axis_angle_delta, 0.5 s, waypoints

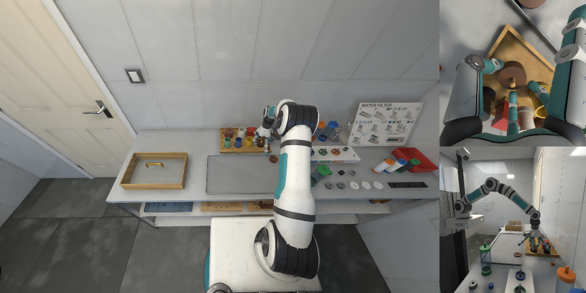R 700 -116 47, 0 0 -100, 26 97 0, 63, tips 0 -40 146, 111 -36 131, 23 32 146, -23 32 146, -112 -37 130. Base. Camera 21 185 820, 64 -1 -77, -1 -100 0

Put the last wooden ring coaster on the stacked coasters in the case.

position: -5.2 -2.7 3.2; rotation: -0.01 -0.01 1.00 11.6; gripper: 6.5; thumb: 0.0 -0.1 0.0; index: 0.3 -0.1 -0.3; middle: 0.0 0.0 0.0; ring: 0.0 0.0 0.0; little: 0.0 0.0 0.0
base: 0.0 0.0 0.0
